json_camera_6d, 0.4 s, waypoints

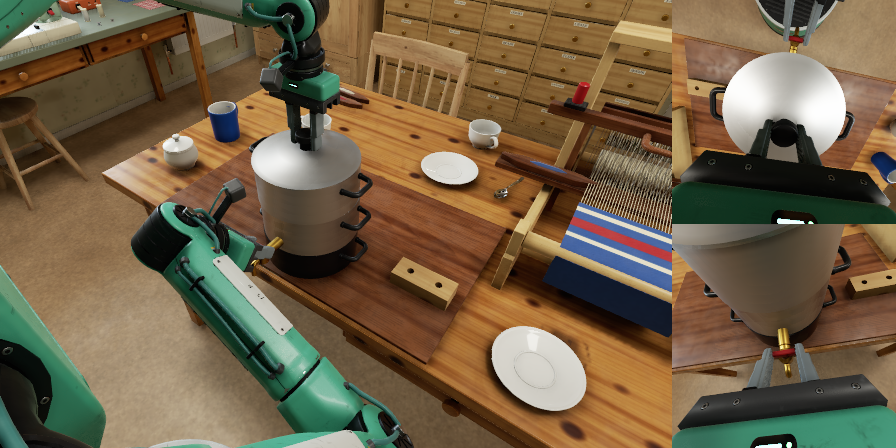R -138 41 733, 40 11 91, 82 40 -41, 33. L -52 -149 721, -1 73 68, -82 -39 41, 33. Base. Camera 661, 0 -73 -68
{"right": {"position": [-0.138, 0.041, 0.733], "rotation": [0.414, -0.908, -0.070, 0.819, 0.404, -0.408], "gripper": 0.033}, "left": {"position": [-0.052, -0.149, 0.721], "rotation": [-0.569, 0.560, -0.603, -0.822, -0.393, 0.412], "gripper": 0.033}, "base": [0.000, 0.000, 0.000]}

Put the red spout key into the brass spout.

{"right": {"position": [-0.138, 0.041, 0.733], "rotation": [0.413, -0.908, -0.072, 0.819, 0.405, -0.407], "gripper": 0.000}, "left": {"position": [-0.052, -0.146, 0.726], "rotation": [-0.569, 0.554, -0.608, -0.822, -0.398, 0.407], "gripper": 0.000}, "base": [0.000, 0.000, 0.000]}
